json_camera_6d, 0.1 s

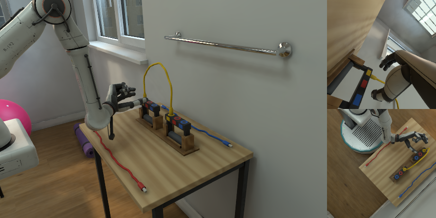R -125 -63 1185, 81 -28 51, -59 -37 72, 90, tips 21 10 176, 33 122 178, 9 121 178, -14 58 89, -31 57 82. Base. Camera 550, -4 -92 -39
{"arm": {"position": [-0.125, -0.063, 1.185], "rotation": [0.011, 0.886, 0.463, -0.586, -0.370, 0.721], "gripper": 0.090, "thumb": [0.021, 0.010, 0.176], "index": [0.033, 0.122, 0.178], "middle": [0.009, 0.121, 0.178], "ring": [-0.014, 0.058, 0.089], "little": [-0.031, 0.057, 0.082]}, "base": [0.000, 0.000, 0.000]}

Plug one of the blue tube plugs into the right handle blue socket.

{"arm": {"position": [-0.121, -0.049, 1.151], "rotation": [-0.124, 0.892, 0.435, -0.507, -0.434, 0.745], "gripper": 0.090, "thumb": [0.021, 0.011, 0.176], "index": [0.033, 0.123, 0.178], "middle": [0.009, 0.123, 0.178], "ring": [-0.014, 0.058, 0.092], "little": [-0.031, 0.057, 0.083]}, "base": [0.000, 0.000, 0.000]}
